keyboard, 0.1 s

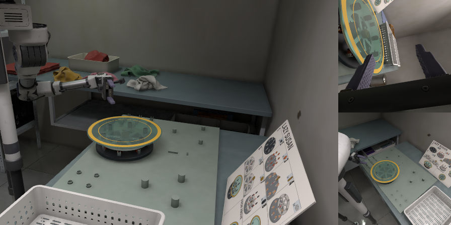R -232 396 1207, 41 2 -91, 1 -100 -2, 70. Base. Camera 579, 2 36 93, 100 -7 0

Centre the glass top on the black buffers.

> f1 w1
